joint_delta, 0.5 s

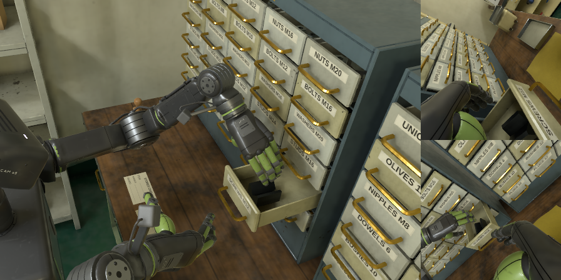R joints 104 67 -41 142 -84 80 -27, 322 -121 1292, 33 91 -26, 81 -41 -42, 96, tips 15 -12 123, 21 106 124, 4 106 125, -13 107 122, -28 104 102. L joints 85 11 -36 76 76 -91 -43, 560 2 1200, 40 -9 -91, 2 100 -9, 75, tips 15 -2 125, 21 -92 126, 4 -92 126, -12 -93 122, -27 -91 108. Torso joints 418. Camera 162 -530 1833, 34 68 -65, 91 -41 6

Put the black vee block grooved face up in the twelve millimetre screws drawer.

R499500499499499500499500 L498572533726508421726517t500509500i500492500m500491500r500492500l500491496
